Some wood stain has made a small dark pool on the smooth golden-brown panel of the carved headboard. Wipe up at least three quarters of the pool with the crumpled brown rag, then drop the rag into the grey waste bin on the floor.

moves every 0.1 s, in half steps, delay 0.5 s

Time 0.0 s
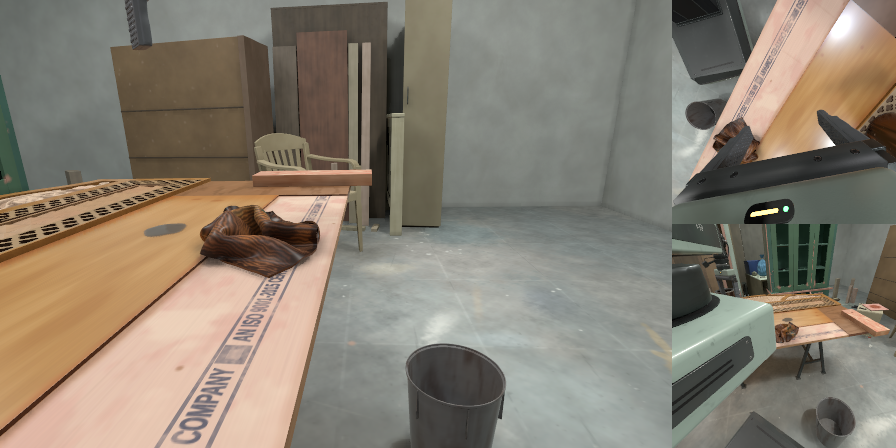C516 R451489329500600500424500435110e475422327

hold
R503500519
R509500550
R514500577502500500500
R518500591
R519500599
R520500604
R520500604
R520500602
R518500601
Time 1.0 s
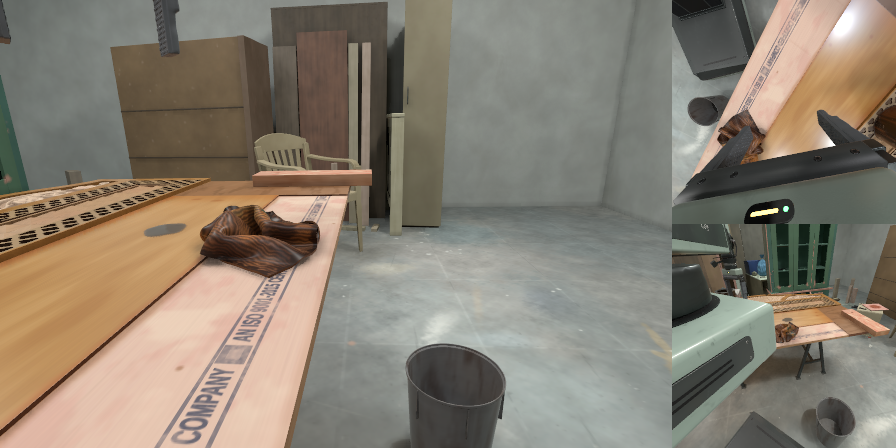C516 R453489341500600500424500435110e477422334

R518500603
R518500603
R520500604
R517500593
R515500581
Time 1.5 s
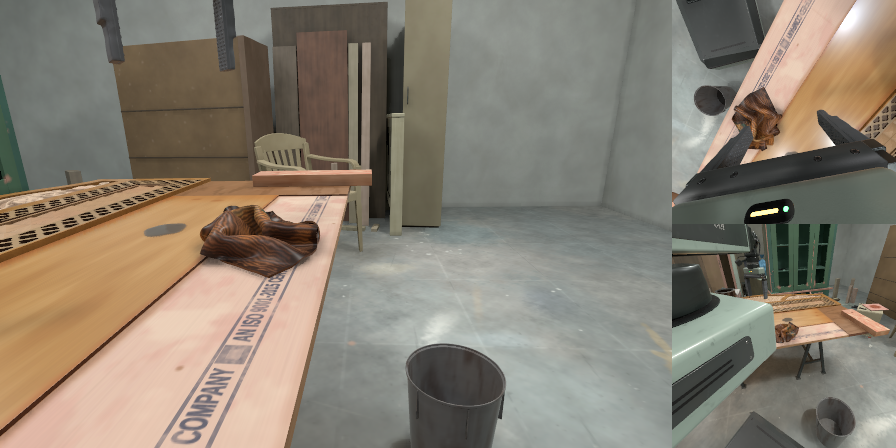C516 R459489369500600500424500435110e482422358

R512500558
R507500535
R502500516
R501500506
hold
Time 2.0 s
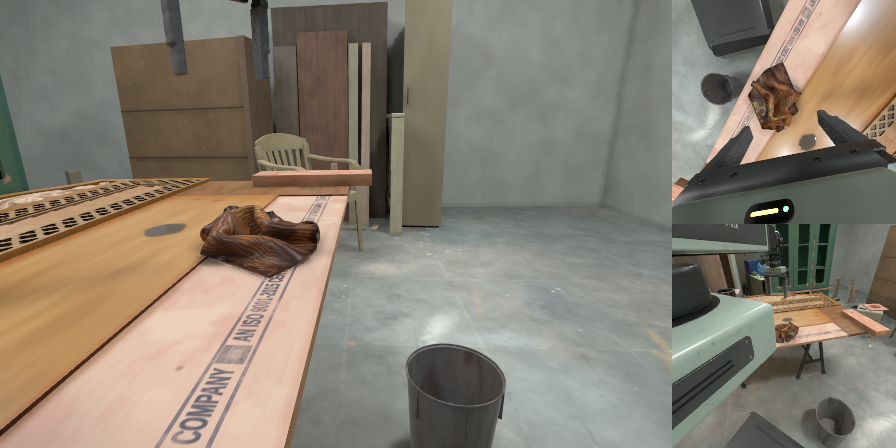C516 R464489396500600500424499435110e485422381

hold
hold
R500502500
R500512500e500512502
R500524500e500524502
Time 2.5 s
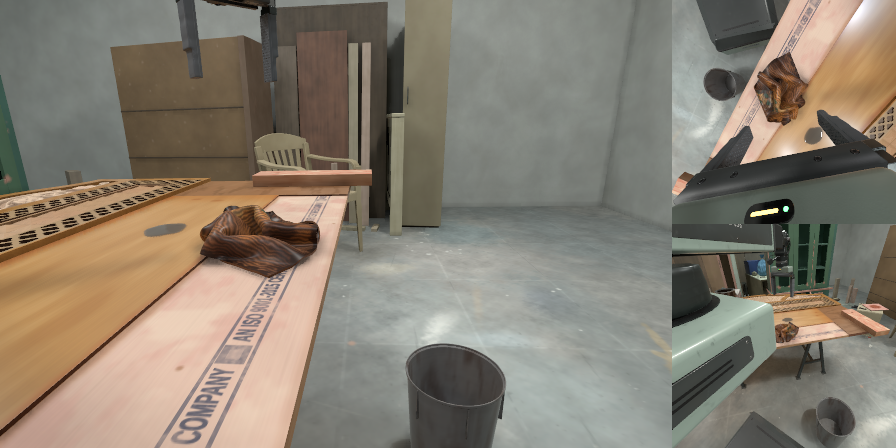C516 R465489403500600500424500435110e486422389

R500536500e500536502
R500544500e500542502
R500554500e500544502
R500556500e500544502
R500556500e500544502
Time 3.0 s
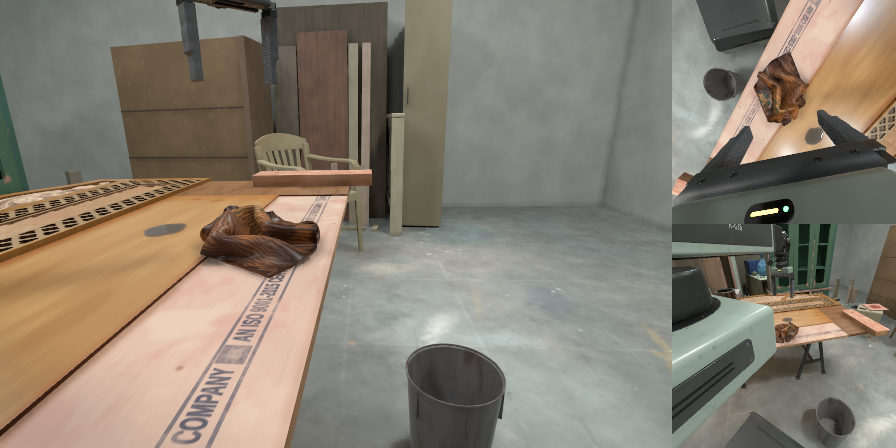C516 R465491403500600500424500435110e486423388

R500556500e500544502
R500558500e500544500
R500556500e500544500
R500558500e500544500
R500556500e500544500
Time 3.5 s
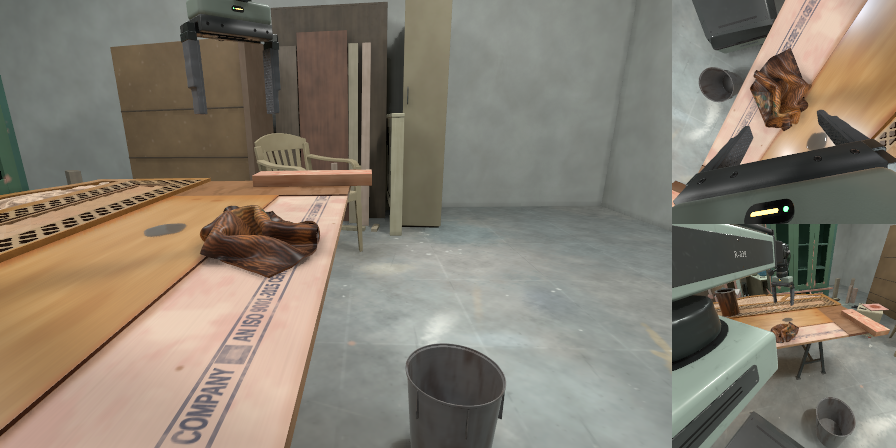C516 R465503403500600500424500435110e486434389

R500556500e500544500
R500554500e500544500
R500556500e500544500
R500556500e500544500
R500554500e500544500
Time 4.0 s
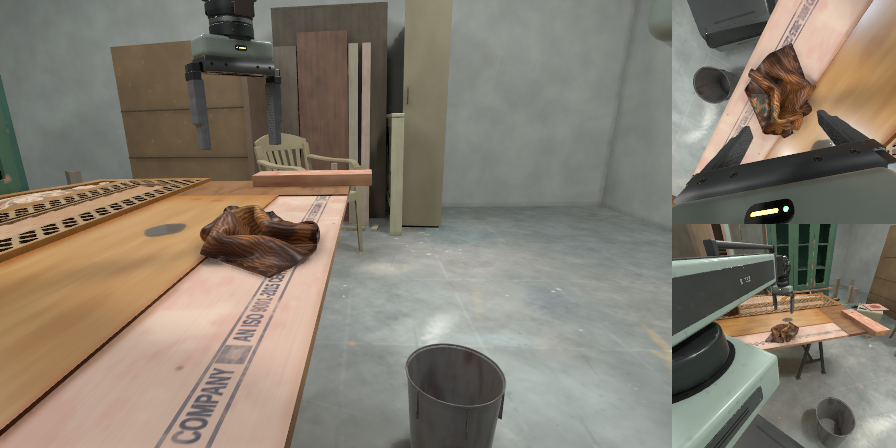C516 R465515403500600500424500435110e486447389

R500548500e500544500
R500536500e500536500
R500520500e500520500
hold
hold
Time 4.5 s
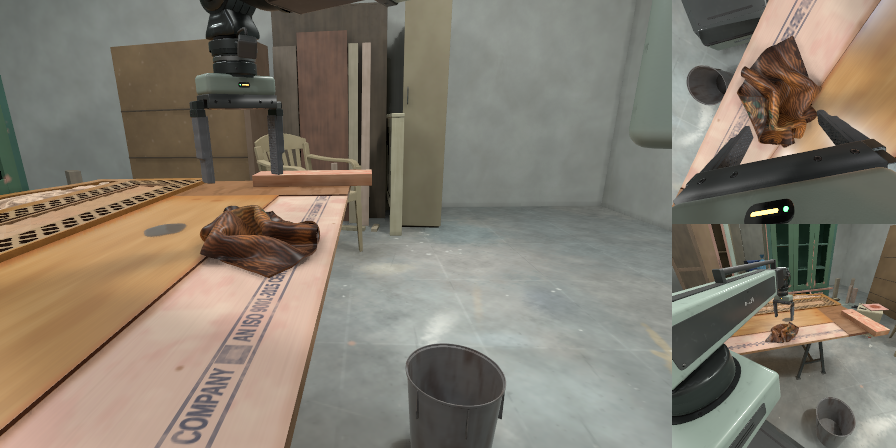C516 R465528403500600500424500435110e486459389

hold
hold
hold
R500508500e500508500
R500524500e500524500
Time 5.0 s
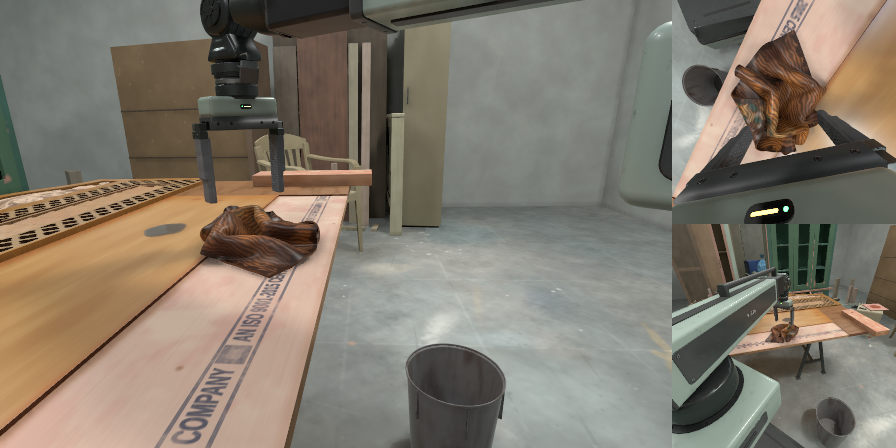C516 R465534403500600500424500435110e486467388

R500540500e500538500
R500552500e500544500
R500558500e500544502
R500556500e500544502
R500556500e500544500
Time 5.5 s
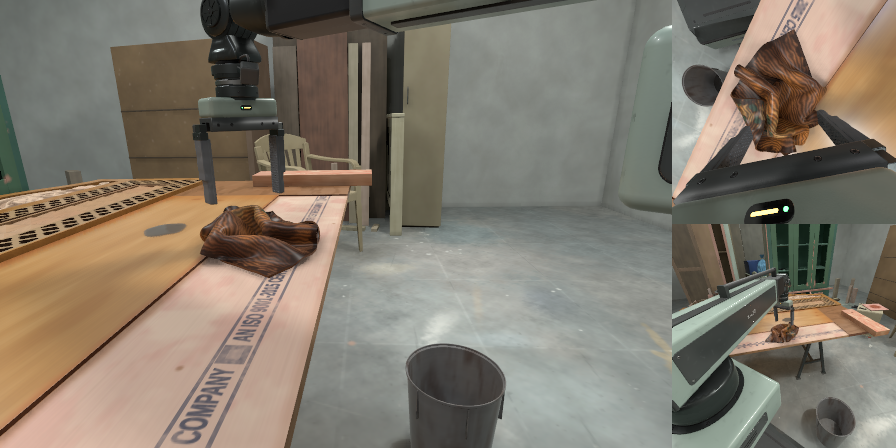C516 R465535403500600500424500435110e486468388

R500546500e500544500
R500530500e500530500
hold
hold
hold
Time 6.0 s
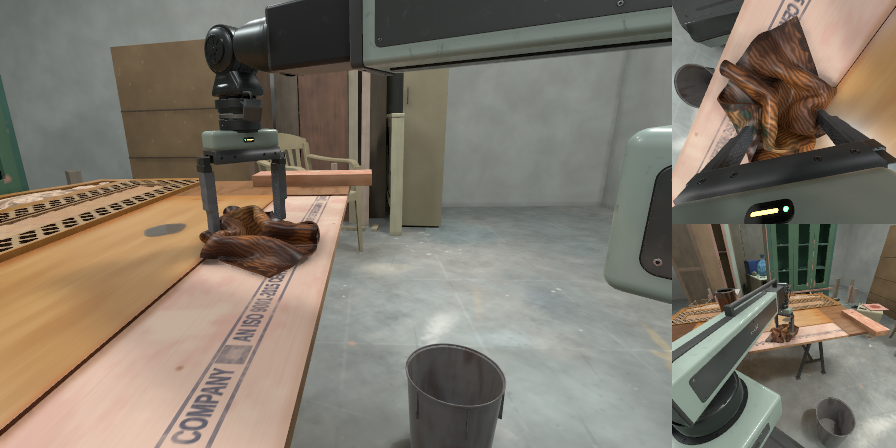C516 R465548403500600500424500435110e486479389

R502504502503500492460
R502504502503500492490
R502504502505500491490
R502504502505500491490
hold
